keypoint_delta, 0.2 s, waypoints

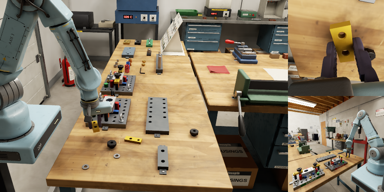R -194 550 827, 0 100 0, 94 0 33, 24. Base. Camera 600, 1 45 89, 100 -2 0

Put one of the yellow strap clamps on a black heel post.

R505463540522500509478500491 B500500500
